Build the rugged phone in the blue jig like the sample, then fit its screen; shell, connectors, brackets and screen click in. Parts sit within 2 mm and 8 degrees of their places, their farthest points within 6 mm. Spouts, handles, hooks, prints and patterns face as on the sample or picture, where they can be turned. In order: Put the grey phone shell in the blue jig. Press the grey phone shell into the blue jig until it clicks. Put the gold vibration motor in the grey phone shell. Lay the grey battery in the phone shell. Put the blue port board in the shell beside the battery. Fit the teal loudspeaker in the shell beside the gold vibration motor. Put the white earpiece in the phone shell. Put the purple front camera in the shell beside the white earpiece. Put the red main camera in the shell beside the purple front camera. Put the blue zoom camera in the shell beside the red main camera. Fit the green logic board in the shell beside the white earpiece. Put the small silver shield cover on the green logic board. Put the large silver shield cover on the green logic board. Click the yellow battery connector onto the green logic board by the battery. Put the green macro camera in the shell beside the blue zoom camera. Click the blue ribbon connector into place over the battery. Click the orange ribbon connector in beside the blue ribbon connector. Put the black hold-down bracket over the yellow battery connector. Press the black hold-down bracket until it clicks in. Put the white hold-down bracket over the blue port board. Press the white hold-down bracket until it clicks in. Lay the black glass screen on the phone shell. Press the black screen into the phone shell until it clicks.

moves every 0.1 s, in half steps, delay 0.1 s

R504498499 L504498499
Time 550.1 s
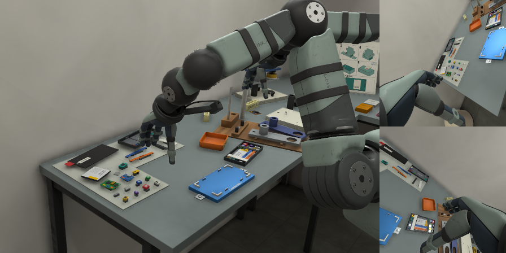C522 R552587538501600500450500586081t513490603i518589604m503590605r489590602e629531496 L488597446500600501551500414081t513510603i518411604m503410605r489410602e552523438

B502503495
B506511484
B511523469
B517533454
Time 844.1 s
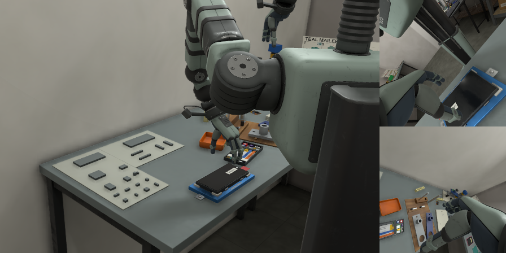C522 R565555568501600500491501600081t513490603i518589604m503590605r489590602e617499497 L530631512500600499424501565070t513502604i520420605m505419605r492466556e506519503

hold
hold
hold
hold
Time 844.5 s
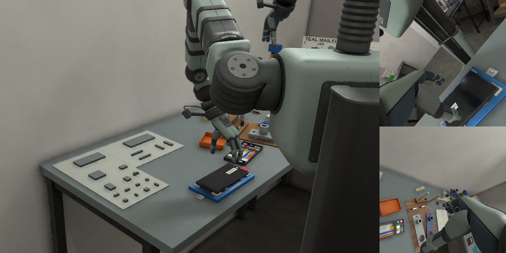C522 R565555568501600500491501600081t513490603i518589604m503590605r489590602e617499497 L530631512500600499424501565070t513502604i520420605m505419605r492466556e506519503

hold
hold
hold
hold
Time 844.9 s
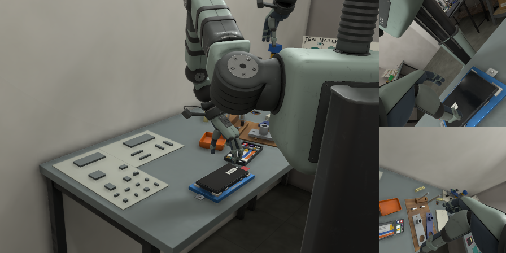C522 R565555568501600500491501600081t513490603i518589604m503590605r489590602e617499497 L530631512500600499424501565070t513502604i520420605m505419605r492466556e506519503

done
